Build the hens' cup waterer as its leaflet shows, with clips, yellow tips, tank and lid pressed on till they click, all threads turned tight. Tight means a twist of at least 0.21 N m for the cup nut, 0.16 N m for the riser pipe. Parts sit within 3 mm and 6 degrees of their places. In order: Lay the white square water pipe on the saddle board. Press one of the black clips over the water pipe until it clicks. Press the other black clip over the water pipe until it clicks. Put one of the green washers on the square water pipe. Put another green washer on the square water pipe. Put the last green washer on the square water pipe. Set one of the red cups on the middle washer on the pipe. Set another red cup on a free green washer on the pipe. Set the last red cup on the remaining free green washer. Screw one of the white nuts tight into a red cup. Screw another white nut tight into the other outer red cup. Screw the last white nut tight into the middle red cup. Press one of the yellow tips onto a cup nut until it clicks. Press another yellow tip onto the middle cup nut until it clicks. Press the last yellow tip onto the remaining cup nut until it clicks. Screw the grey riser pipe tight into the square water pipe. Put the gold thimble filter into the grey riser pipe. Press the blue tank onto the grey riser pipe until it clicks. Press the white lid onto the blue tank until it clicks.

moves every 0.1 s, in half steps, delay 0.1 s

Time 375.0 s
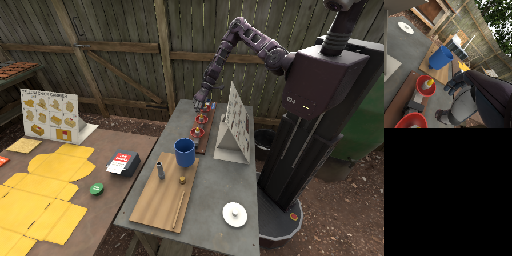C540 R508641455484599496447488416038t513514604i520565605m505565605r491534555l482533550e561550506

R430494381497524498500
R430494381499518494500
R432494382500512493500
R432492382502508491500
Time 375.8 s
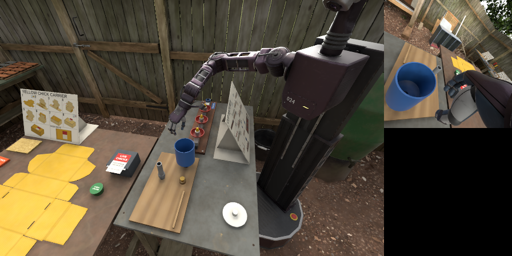C540 R480639408495600498429495430038t513514604i520565605m505565605r491534555l482533550e533585486

R432496382504506495500
R434508386502508497500
R439520392500508500500
R455540417502508501500
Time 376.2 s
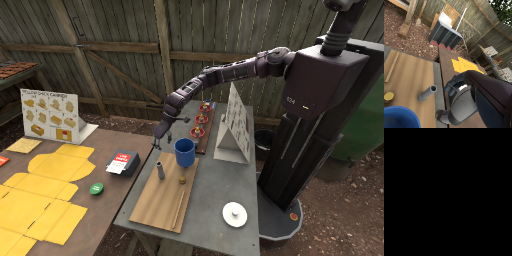C540 R467640384501600500425500434038t513514604i520565605m505565605r491534555l482533550e522594459

R470552444
R485550473500504503500
R493538492499502504500
R498520499
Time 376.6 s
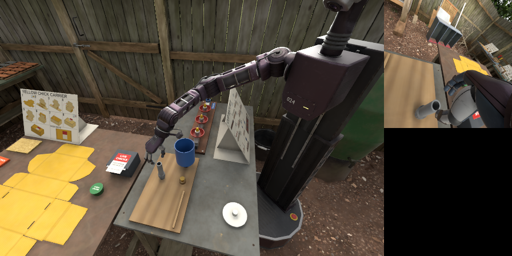C540 R461649374501600500423501436038t513514604i520565605m505565605r491534555l482533550e521598442

hold
hold
R503500500
hold
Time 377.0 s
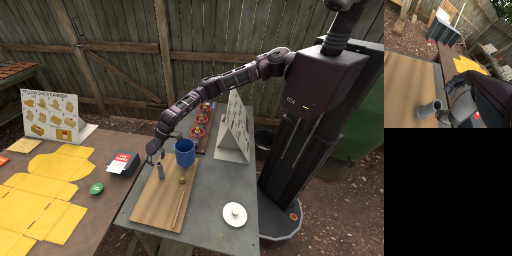C540 R461651374500600500423500436038t513514604i520565605m505565605r491534555l482533550e521599441

hold
R502498501
R503498502
hold
hold
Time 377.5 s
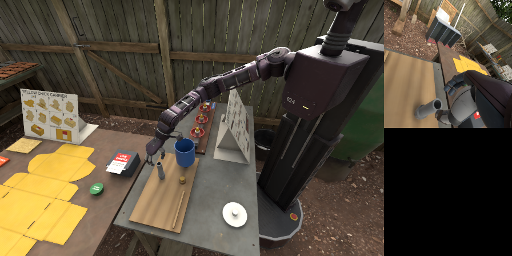C540 R461651375500600500423500436038t513514604i520565605m505565605r491534555l482533550e521599441

R503496500
hold
hold
R503516500
R506534499e504508495
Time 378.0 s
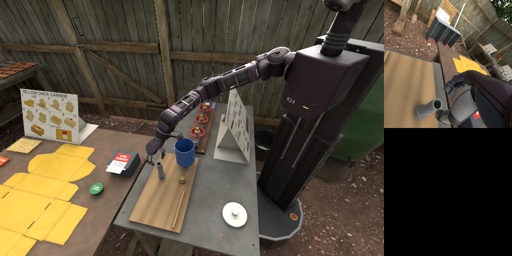C540 R461651375500600500423500436038t513514604i520565605m505565605r491534555l482533550e521599441

R506546499
R504546498
R506536499
R506522499
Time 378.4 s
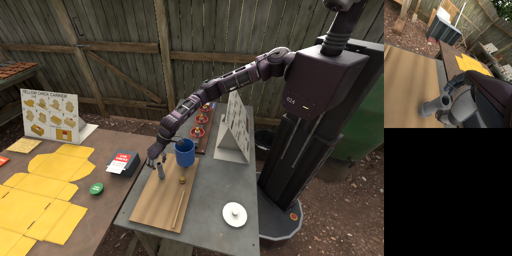C540 R461660375500600500423500436038t513514604i520565605m505565605r491534555l482533550e522602439

hold
R503502500
hold
hold
hold
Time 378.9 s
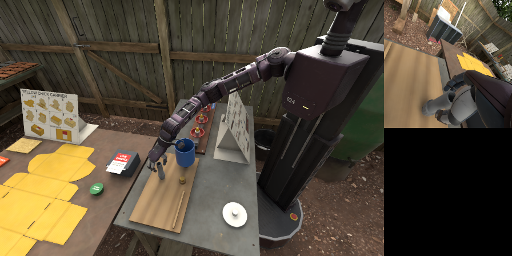C540 R462663375500600500423500436038t513514604i520565605m505565605r491534555l482533550e523603438

Rt500512500i500489500m500489500
hold
Rt500511500i500489500m500489500
Rt500503499i499499500m500499499
R501498498t501509497i499498499m500497498r500500498l500500499
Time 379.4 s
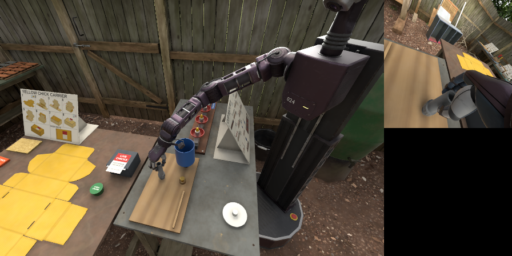C540 R462663375500600500423500436019t513523605i520555605m505555606r491534555l482533550e523603438

Rt502516495i499496498m500494497l500500498
Ri499494498m500493497r500500497
Rt501515496i499492498m500491497l501500498
Ri499491498r500500498l501500498
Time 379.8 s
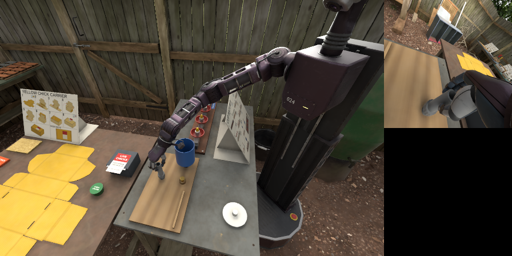C540 R461663375500600500423500436018t513525604i520556605m505556605r492534553l482533548e523603438

Rr500500498
Rt501515495i499492498r500500498l500500498
hold
Rr500500498l500500498
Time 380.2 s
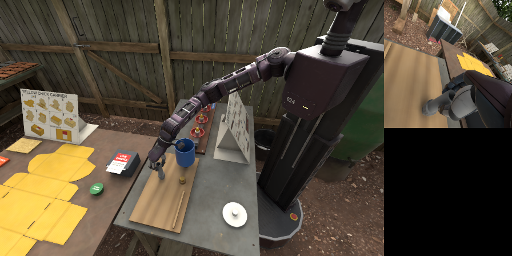C540 R461663375500600500423500436017t513525604i520555605m505555605r492534551l482533546e523603438

R503486500
R503464500
R503432502500504500500r500501498l500501499
R505406509500510500500
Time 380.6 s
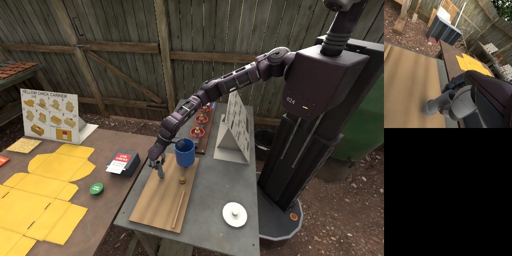C540 R462658374500600500423500436017t513525604i520555605m505555605r492534549l482533544e523602439

R510394526498518499500
R518394552498522499500
R528416582497526500500
R534446607497528500500e517468609
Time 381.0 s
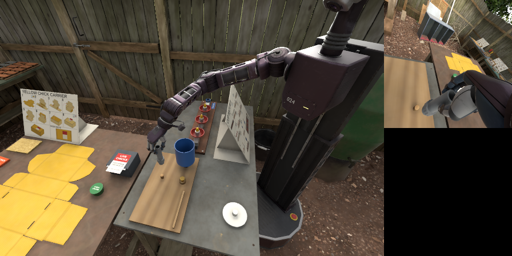C540 R464638382500600499415499447017t513525604i520555605m505555605r492534548l482534543e520595449

R538476621496532499500
R540494622496534499500
R543502621496536499500
R543504621497538500500
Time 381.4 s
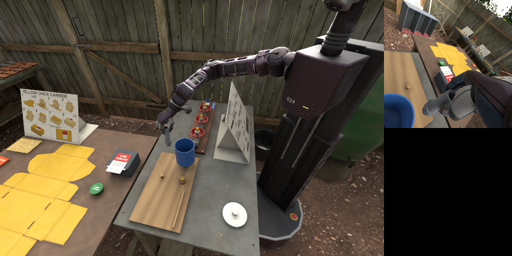C540 R471633406498600495405497468017t513525604i520555605m505555605r492534548l482534543e526590472

R544504623497542500500
R544504623494544501500
R544502623494544501500
R547502622494544501500
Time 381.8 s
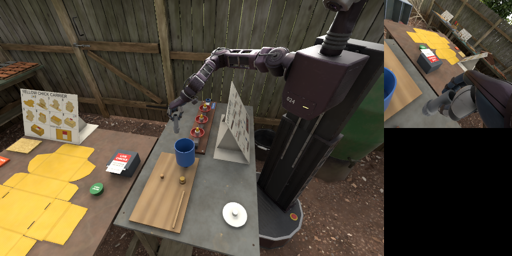C540 R479634431495600492400495497017t513525604i520555605m505555605r492534548l482534543e537581491

R549502623496546499500
R547502619496546499500
R547502619497546500500e557426534
R550502619497542500500
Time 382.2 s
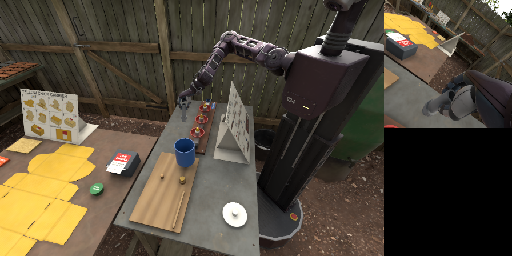C540 R488634456492599491404495529017t513525604i520555605m505555605r492534548l482534543e549564502

R552502616496538499500
R554502617496536499500
R555500616497534500500
R555498616498530499500
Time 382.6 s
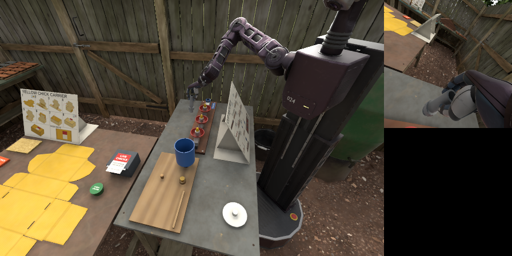C540 R499635481489599490416496554017t513525604i520555605m505555605r492534548l482534543e561551507

R557498612498526499500
R560498612498522499500
R564496610499520502500
R565496608499516502500
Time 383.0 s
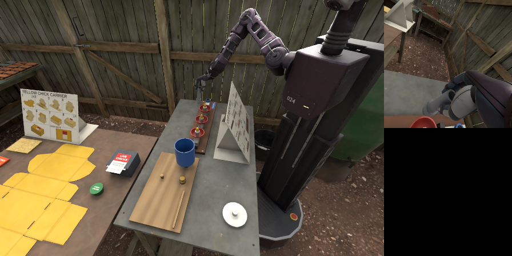C540 R510635504487599490426497568017t513525604i520555605m505555605r492534548l482534543e573542508

R565502606500514500500
R566510601500512500500
R558524588500512500500
R544538567500508500500
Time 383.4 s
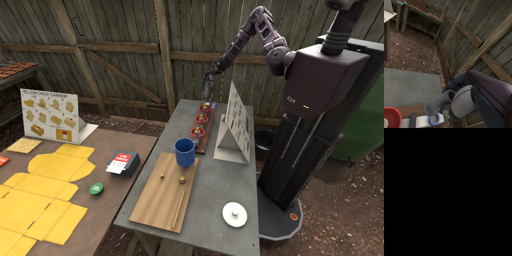C540 R524636526485598491434497575017t513525604i520555605m505555605r492534548l482534543e586540510

R525544540500506500500
R509538515
R500524500
R501510496
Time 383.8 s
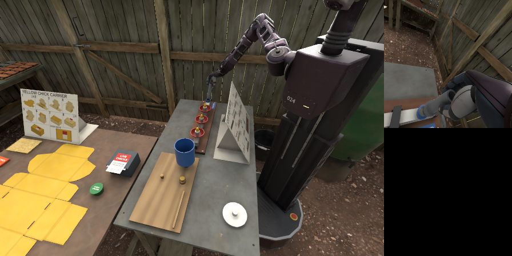C540 R529644534485598490436498577017t513525604i520555605m505555605r492534548l482534543e591548513

hold
R500498497
hold
R497500498
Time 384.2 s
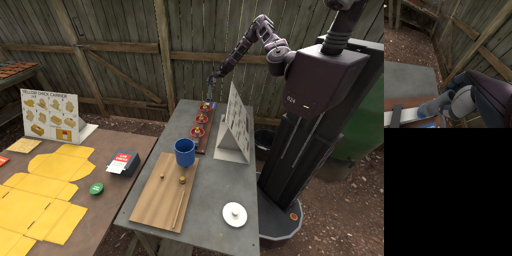C540 R529645534485598491436497577017t513525604i520555605m505555605r492534548l482534543e591549513

R495504496499500502500
R492510494498500503500
R494510495498500503500
R497508498
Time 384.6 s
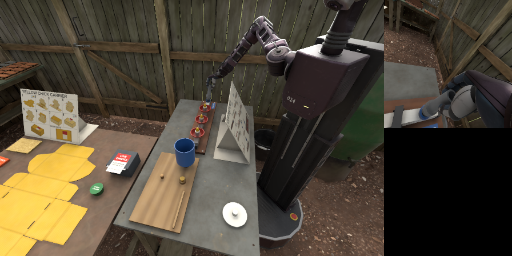C540 R528647534483598490436497577017t513525604i520555605m505555605r492534548l482534543e590551514

R500504497
R501504496t503515495r500501499l500501499
R503502500
R506500502
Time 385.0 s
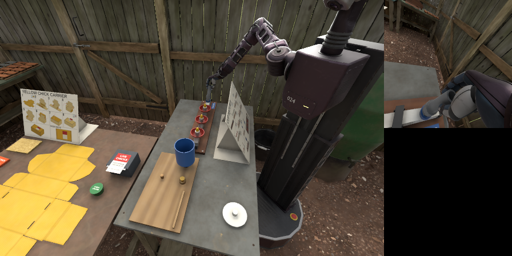C540 R528648534483598489436497577017t513525604i520555605m505555605r492535547l482535543e591552514

hold
R503500500
R498500496502500497500
R495500494505500494500
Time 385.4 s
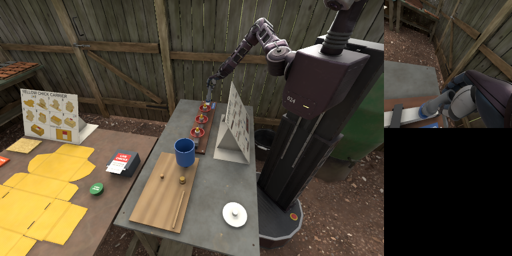C540 R528648534483598489436497577017t514525604i520555605m505555605r492535547l482535542e592553514

R489500489509500489500
R485502486513500487500
R482502484514500485500t500515495r499501500
R484504485513500487500
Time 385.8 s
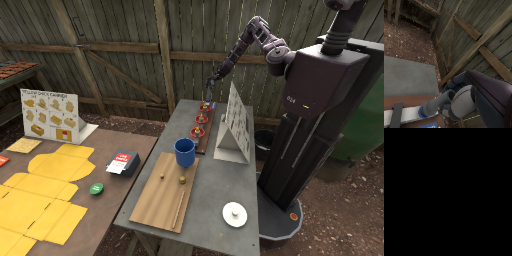C540 R526649533491599496436497577017t514525604i520555605m505555605r492535547l482535542e585550513

R491504488507500490500
R498504493
hold
hold
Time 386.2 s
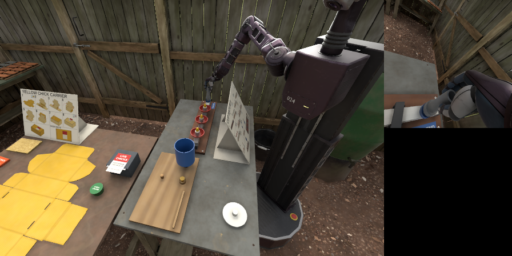C540 R525650531496600500436497577017t513525604i520555605m505555605r491536547l482535542e578549512

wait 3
R498498496
hold
hold
R499498494
hold
hold
R499498494500512500500t502514496m499493498
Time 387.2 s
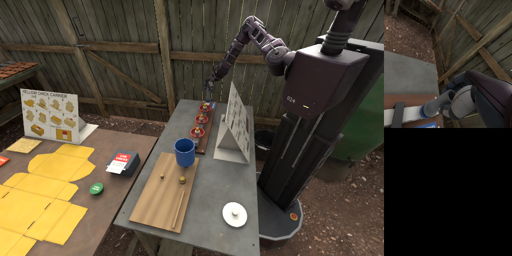C540 R525650531496600500436497577017t513525604i520555605m505555605r491536547l482535542e578550512

R499498494500526500500t502513496i499493498
R498498496500550500500t502512496i499494498
R497498498501570498500
R498500496501576498500t503511497m500493497
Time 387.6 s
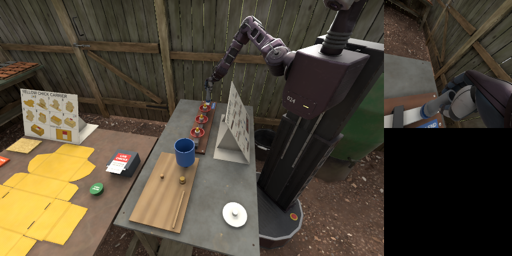C540 R525650531496600501451497587017t511525604i521554605m505556605r491536547l482535542e575550512

R500500497500570500500
R500498497500568500500m500494498
R498498496500568500500
R498498496501576498500
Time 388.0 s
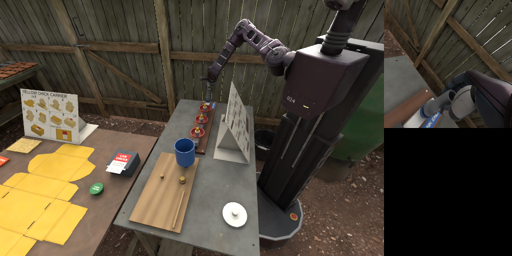C540 R525650531497600502499498600017t512525604i521554605m505555605r491536547l482535542e568553510

R498498496501578498500
R498498496500554500500
hold
R501498496
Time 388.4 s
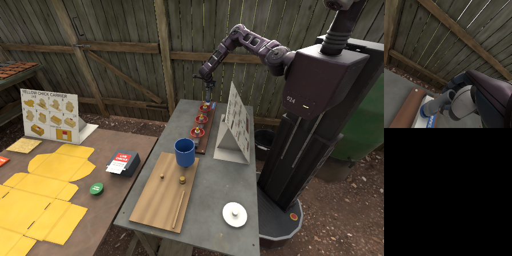C540 R524650531499600504545497589017t512525604i521555605m505556605r491536547l482535542e562559509

hold
hold
R500498497500498500500t502505499i499497499m500497499
R500498497500494500500t499500500i500499500m500499500
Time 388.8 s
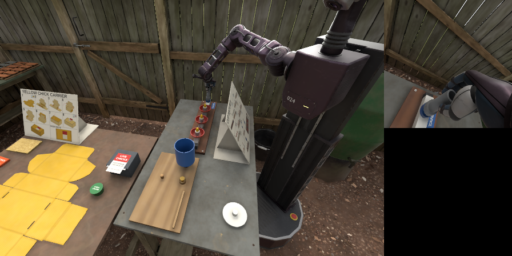C540 R524650531499600503547498588017t512525604i521555605m505556605r491536547l482535542e562559509

R500498497497474500500t500498500i500502500m500502500
R501498498493450502500t500496500i500504500m500504500
R502498501486422502500t500494500i500506500m500506500r500500501l500500501
R502498501482404501500t500494500i499505500r501497503l500498504
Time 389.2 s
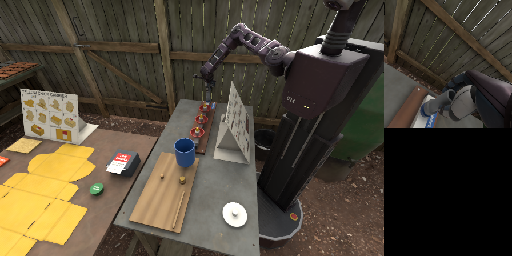C540 R524650531498600501530500595022t512523604i521558605m505558606r491536547l482535542e565556510

R500498503480392497500t501496500i499502500m500502499r500498505l500499503
R499498502480392493500r500499503l501498504
R499498502486412492500r500500502l500500503
R497498500490432493500m501500500r500500502
